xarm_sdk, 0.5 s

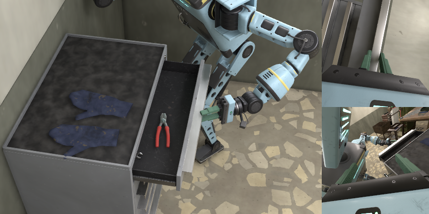R 408 -93 395, -36 89 -29, 93 32 -18, 110. L 412 515 64, 97 -24 0, 0 0 100, 24. Camera 1243 1471 1382, -39 -59 -71, -83 56 -1
right.set_servo_cartesian([407.8, -93.5, 394.6, -148.4, -70.0, 79.0])
right.set_gripper_position(850)
left.set_servo_cartesian([412.1, 514.9, 64.0, 89.9, 0.1, 76.2])
left.set_gripper_position(183)

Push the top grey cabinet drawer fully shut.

right.set_servo_cartesian([409.3, -93.0, 393.7, -148.1, -70.0, 78.8])
left.set_servo_cartesian([479.6, 449.6, 60.1, 90.7, 0.9, 75.5])
left.set_gripper_position(0)
